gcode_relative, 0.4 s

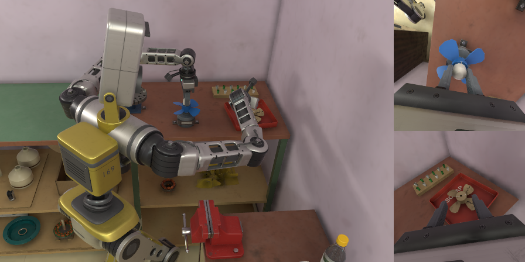R 680 -128 124, 80 20 -57, 24 -97 0, 58. L 509 87 120, 0 0 -100, 67 74 0, 31. Base. Camera -559 -780 1006, 64 48 -61, 63 -78 5

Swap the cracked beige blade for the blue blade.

T2 G91 G1 X0.0 Y0.0 Z0.0 A0.0 B0.0 C1.9 S51.7
